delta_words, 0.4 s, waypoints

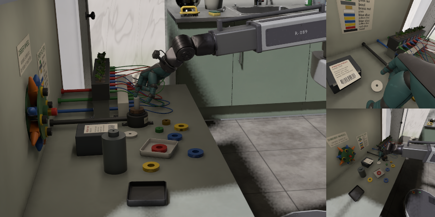R -83 513 1576, -34 90 -27, -57 3 82, 40, tips 15 7 122, 15 88 122, 6 36 87, -8 31 78, -18 32 70. Camera 1486, -1 33 94, 100 2 0

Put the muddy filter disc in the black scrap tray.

R left 23 up 68 away 150 tipaway 0 open 1t500500500i500500500m500500501r500500500l500500500
